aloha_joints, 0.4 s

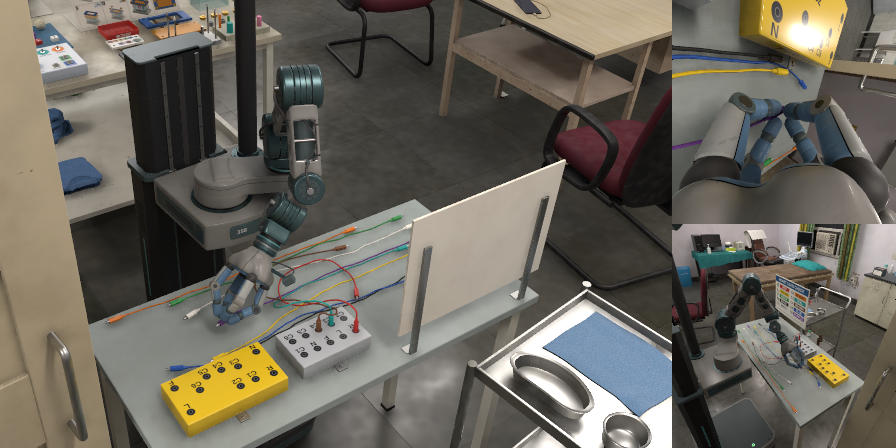R joints -64 90 29 133 38 -14 95, 401 -213 66, 15 -75 -65, -60 -59 54, 14, tips 0 -18 157, 12 0 155, 0 15 155, -17 0 157. Torso joints 578. Base. Camera 1520 -892 1289, -60 53 -60, 63 77 5
[-1.109, 1.578, 0.508, 2.314, 0.665, -0.248, 1.662, 0.08, 0.000, -0.018, 0.157, 0.012, 0.000, 0.155, 0.000, 0.015, 0.155, -0.017, 0.000, 0.157, 0.578, 0.000, 0.000, 0.000]

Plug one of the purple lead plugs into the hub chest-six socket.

[-0.999, 1.729, 0.195, 2.385, 0.214, -0.237, 1.008, 0.07, 0.000, -0.016, 0.155, 0.012, 0.000, 0.155, 0.000, 0.014, 0.155, -0.013, 0.000, 0.155, 0.578, 0.000, 0.000, 0.000]
